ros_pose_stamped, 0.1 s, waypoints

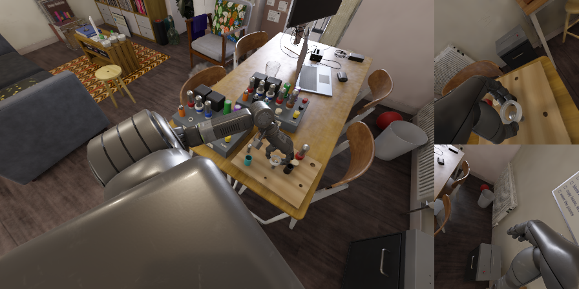R 554 -229 1335, 0 0 -100, 100 0 0, 96, tips 15 -12 123, 21 106 124, 4 106 125, -13 107 122, -28 104 102. L 415 236 857, 0 0 -100, -58 81 0, 38, tips 15 -21 124, 24 -74 125, 6 -73 125, -10 -42 57, -22 -41 52. Base. Head 58 54. Camera 32 62 1451, 31 49 -81, 85 -53 0
right_pose: {position: {x: 0.5538, y: -0.2287, z: 1.3353}, orientation: {x: 0.707, y: 0.707, z: 0.000, w: 0.000}}
right_gripper: {position: 0.0960}
right_thumb: {thumb_x: 0.0149, thumb_y: -0.0120, thumb_z: 0.1231}
right_index: {index_x: 0.0211, index_y: 0.1056, index_z: 0.1242}
right_middle: {middle_x: 0.0039, middle_y: 0.1063, middle_z: 0.1253}
right_ring: {ring_x: -0.0125, ring_y: 0.1067, ring_z: 0.1216}
right_little: {little_x: -0.0281, little_y: 0.1044, little_z: 0.1022}
left_pose: {position: {x: 0.4154, y: 0.2362, z: 0.8570}, orientation: {x: -0.306, y: 0.952, z: 0.000, w: 0.003}}
left_gripper: {position: 0.0377}
left_thumb: {thumb_x: 0.0150, thumb_y: -0.0210, thumb_z: 0.1242}
left_index: {index_x: 0.0236, index_y: -0.0740, index_z: 0.1255}
left_middle: {middle_x: 0.0059, middle_y: -0.0734, middle_z: 0.1249}
left_ring: {ring_x: -0.0101, ring_y: -0.0417, ring_z: 0.0566}
left_little: {little_x: -0.0216, little_y: -0.0411, little_z: 0.0518}
base: {forward: 0.0000, left: 0.0000, turn_left: 0.000}
head: {pan: 1.008, tilt: 0.950}

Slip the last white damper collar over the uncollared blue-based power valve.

right_pose: {position: {x: 0.5540, y: -0.2284, z: 1.3352}, orientation: {x: 0.707, y: 0.707, z: -0.001, w: -0.001}}
left_pose: {position: {x: 0.3935, y: 0.3375, z: 0.8799}, orientation: {x: -0.359, y: 0.933, z: 0.001, w: 0.000}}
left_gripper: {position: 0.0233}
left_thumb: {thumb_x: 0.0160, thumb_y: -0.0363, thumb_z: 0.1211}
left_index: {index_x: 0.0226, index_y: -0.0659, index_z: 0.1242}
left_middle: {middle_x: 0.0059, middle_y: -0.0654, middle_z: 0.1229}
left_ring: {ring_x: -0.0103, ring_y: -0.0428, ring_z: 0.0555}
left_little: {little_x: -0.0216, little_y: -0.0419, little_z: 0.0510}
base: {forward: 0.0001, left: 0.0000, turn_left: 0.000}
head: {pan: 1.002, tilt: 0.945}
